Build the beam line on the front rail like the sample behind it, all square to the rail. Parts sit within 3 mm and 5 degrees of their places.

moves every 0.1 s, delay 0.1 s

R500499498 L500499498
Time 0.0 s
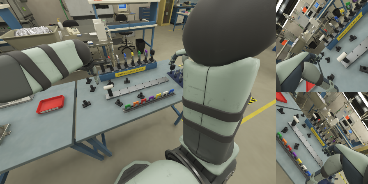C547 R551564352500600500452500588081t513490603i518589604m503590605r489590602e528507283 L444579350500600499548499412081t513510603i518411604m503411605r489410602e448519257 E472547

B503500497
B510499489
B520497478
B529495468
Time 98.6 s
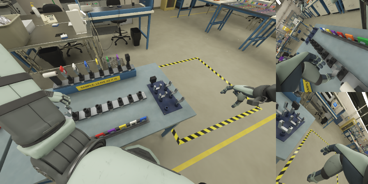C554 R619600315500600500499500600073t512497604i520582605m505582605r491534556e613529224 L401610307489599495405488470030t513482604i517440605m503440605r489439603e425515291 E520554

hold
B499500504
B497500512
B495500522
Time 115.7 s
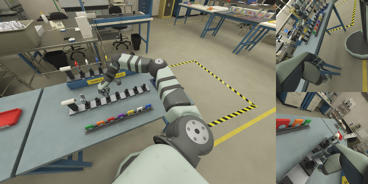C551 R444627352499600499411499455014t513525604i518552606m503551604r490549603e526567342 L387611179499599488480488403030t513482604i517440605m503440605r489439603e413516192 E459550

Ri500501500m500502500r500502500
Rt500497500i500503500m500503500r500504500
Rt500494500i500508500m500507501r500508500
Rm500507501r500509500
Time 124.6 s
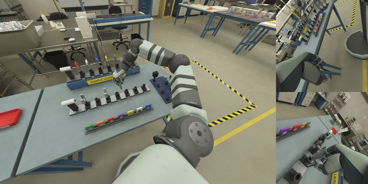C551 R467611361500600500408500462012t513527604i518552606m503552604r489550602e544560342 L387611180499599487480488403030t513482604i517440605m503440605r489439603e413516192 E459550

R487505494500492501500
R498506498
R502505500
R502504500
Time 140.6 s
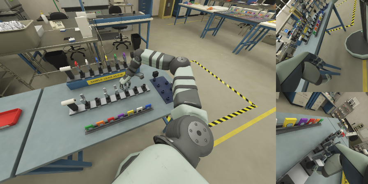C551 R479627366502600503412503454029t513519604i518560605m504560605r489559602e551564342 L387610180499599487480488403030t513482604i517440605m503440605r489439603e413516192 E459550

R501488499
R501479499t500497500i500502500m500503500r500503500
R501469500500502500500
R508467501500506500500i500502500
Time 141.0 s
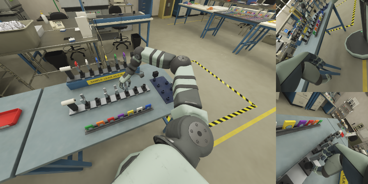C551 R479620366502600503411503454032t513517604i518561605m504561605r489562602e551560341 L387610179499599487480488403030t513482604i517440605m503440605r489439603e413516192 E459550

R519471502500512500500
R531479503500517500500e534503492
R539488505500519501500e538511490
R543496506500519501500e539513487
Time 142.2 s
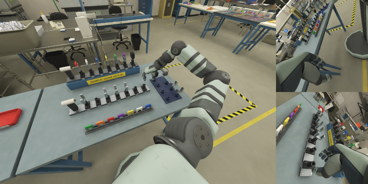C551 R524611373501600501404501528035t513516604i518563605m504563605r489563602e591572321 L387610180499599487480488403030t513482604i517440605m503440605r489439603e413516192 E459550

R542502505500519500500
R542502505500519500500
R542503506500519500500e515508479
R542503506501519500500e515504478
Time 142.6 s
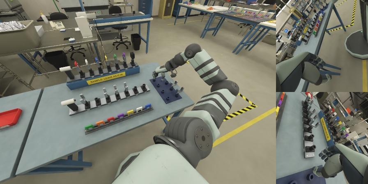C551 R542613375501600500416501554035t513516604i518563605m504563605r489563602e598578313 L387610180499599487480488403030t513482604i517440605m503440605r489439603e412516192 E459550

R542503505500519500500e514500478
R541503505500518500500e512498479
R541504505500519500500e511497481
R538506505500518500500e510494483
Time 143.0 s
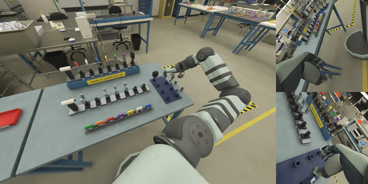C551 R560614378500600500434500575035t513516604i518563605m504563605r489563602e604577304 L387610180499599487480488403030t513482604i517440605m503440605r489439603e412516193 E459550

R531508504501515500500e508495483
R521508502501510500500e506496488
R509504500
R502500500500501500500
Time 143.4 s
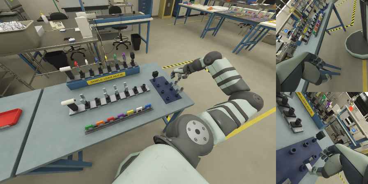C551 R571618380500600500449500586035t513516604i518563605m504563605r489563602e606576300 L387610180499599487480487403030t513482604i517440605m503440605r489439603e412516193 E459550

hold
R499500499
hold
hold
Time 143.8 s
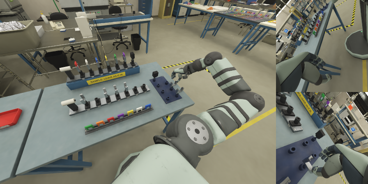C551 R572618380500600500450500586035t513516604i518563605m504563605r489563602e606576299 L387611180499599487480487403030t513482604i517440605m503440605r489439603e412516193 E459550

hold
R501510499500502500500
R502521499500504500500t500502500i500498500m500499500r500498500
R502527499t500505500i500494500m500496500r500495500
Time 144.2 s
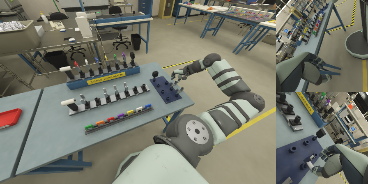C551 R572622380500600500452500588034t513516604i518563605m504563605r489563602e607576298 L387611180499599487480487403030t513482604i517440605m503440605r489439603e412516193 E459550

R500528499r500495500
R500522499t500505500m500496500r500496500
R500514499t500502499m499500500r500495500
R500507499t500506499i500496499m500499500r500494500
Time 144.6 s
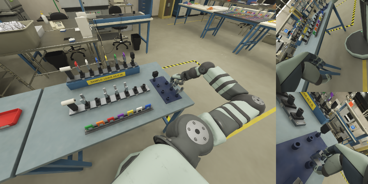C551 R572632380500600500453500588024t513521604i518557605m504558605r489557602e607578297 L387610180499599487480487403030t513482604i517440605m503440605r489439603e412516192 E459550

R500502499t500501501i500496500m500498501r500497500
Rt500502501i500495500m500496500r500497500
Rt500502500i500497500m500495500
Rt500502500i500499500m500497500
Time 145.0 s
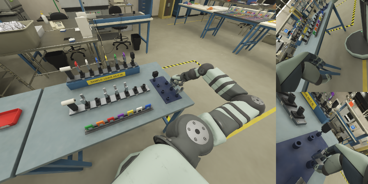C551 R572633380500600500453500588018t513524605i518552605m503555605r489553602e607578297 L387610180499599487480487403030t513482604i517440605m503440605r489439603e412516193 E459550

Rt500505499i500497499m500499500
Rt500508498i500495498m500499499r500496500
Rt501511497i500493498m500498499
R500498499
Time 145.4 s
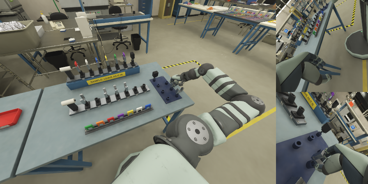C551 R572633380500600500453500588014t513526604i518551605m504553604r489551603e607578297 L387610180499599487480487403030t513482604i517440605m503440605r489439603e412516193 E459550

R500491499r500497499
R500482499i499492498m500499500
R497474499500496500500t500510497
R492470498500491500500m500499500
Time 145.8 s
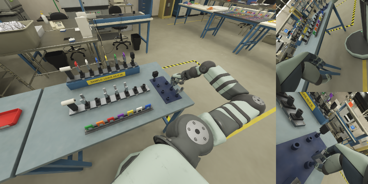C551 R572626380500600500451500587013t513527604i517551605m504552604r489550602e607577298 L387610180499599487480487403030t513482604i517440605m503440605r489439603e412516193 E459550

R483473498500486500500
R475480497500483500500
R471486497500482500500
R470489497500481500500
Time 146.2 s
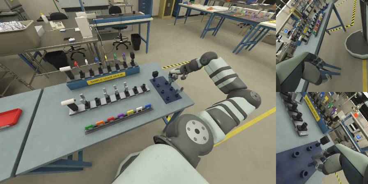C551 R562618379500600500432500573012t513527604i517551605m504552604r489550602e604575304 L387610180499599487480487403030t513482604i517440605m503440605r489439603e412516193 E459550

R469491496500481500500
R468492496500482500500
R468493496500482500500
R468494496500481500500
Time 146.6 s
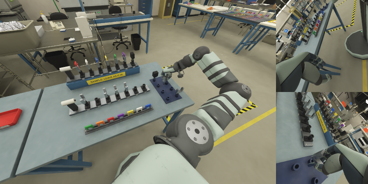C551 R548614378500600500415500552012t513527604i517551605m504552604r489550602e599573312 L387610180499599487480487403030t513482604i517440605m503440605r489439603e412516193 E459550

R468494496500481501500
R468495496500482501500
R468495496500482500500
R468496496500481500500
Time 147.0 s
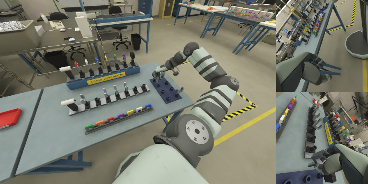C551 R535613377500600500404500526012t513527604i517551605m504552604r489550602e592572321 L387610180499599487480487403030t513482604i517440605m503440605r489439603e412516192 E459550

R468496497500481500500
R468496497500482500500
R467496496500482500500
R468496496500482500500
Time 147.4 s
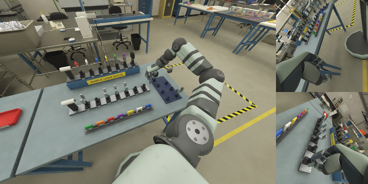C551 R521611376500600500400500499012t513527604i517551605m504552604r489550602e581570330 L387610180499599487480487403030t513482604i517440605m503440605r489439603e413516192 E459550

R468497496500481500500
R468497496500482500500
R468498496500482500500
R468499496500482500500e463479512
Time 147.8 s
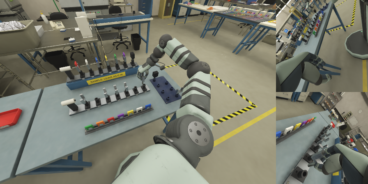C551 R508610375500600500403500475012t513527604i517551605m504552604r489550602e571566336 L387610180499599487480487403030t513482604i517440605m503440605r489439603e413516192 E459550

R472501496500483500500e465481509
R477503497500486501500e468487507
R487506498500492501500e480494504
R497506499500497500500e493498501
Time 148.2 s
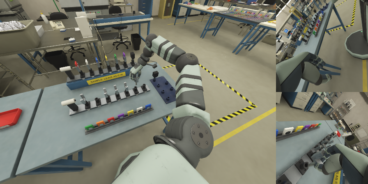C551 R497612374500600500412500453012t513527604i517551605m504552604r489550602e555559340 L387611180499599487480488403030t513482604i517440605m503440605r489439603e413516192 E459550

R502505499e499500500
R501504499
hold
R500501499
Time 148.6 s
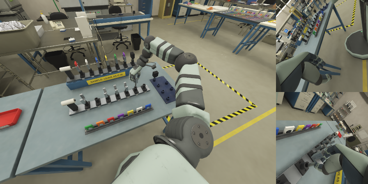C551 R496614374500600500412500452012t513527604i517551605m504552604r489550602e555559340 L387610179499599488480488403030t513482604i517440605m503440605r489439603e413516192 E459550

Re502496499
R501500498
hold
hold
